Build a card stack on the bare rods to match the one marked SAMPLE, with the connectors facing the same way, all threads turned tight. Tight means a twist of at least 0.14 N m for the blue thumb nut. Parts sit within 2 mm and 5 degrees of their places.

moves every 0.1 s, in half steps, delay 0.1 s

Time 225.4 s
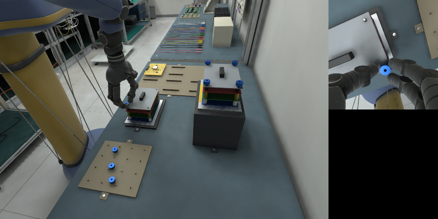C538 R449605403501600500453501411015t500480676i515519678m485518678e416470312

R494498502500404500500
R494500502500406500500e498496501
R494500502500404500500t500501500i500498500m500497500
R496498501500406500500t500504500i500496500m500495500
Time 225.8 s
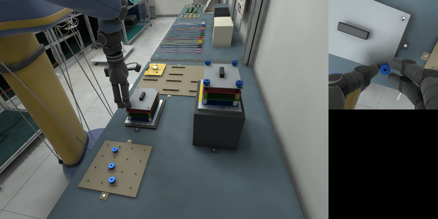C538 R448605403500600500524500403015t500480676i515519678m485518678e417469313

R496500499500408500500m500495500
R496498501500420500500t500504501i500496501m500495500e495498497
R496498501499456498500t500499500i500496500m500495500
Rt500501500i500499500m500499500
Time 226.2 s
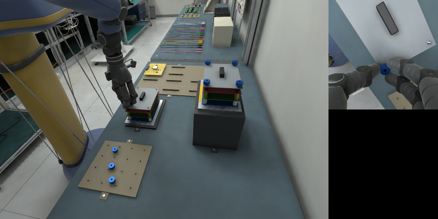C538 R448606403500600500576500435008t500484677i515515679m485513678e416469313

Rt500504498i500497498m500498498
Rt500508497i500496498m500496498
R499498503500516500500t500508497i500494498m500495498
R499496504500552500500t500505498i500496498m500497499
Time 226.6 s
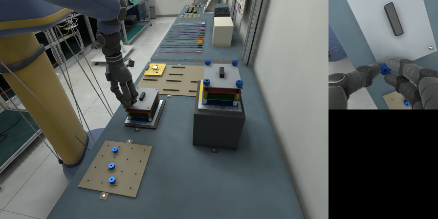C538 R448606403501600500576499435007t500484676i515515678m485513678e416469313

R501496504500582500500e498500501
R501498504500594500500t500505498m500496498
R501496504500594500500t500506497i500496498m500495498
R501496502500594500500e492500496
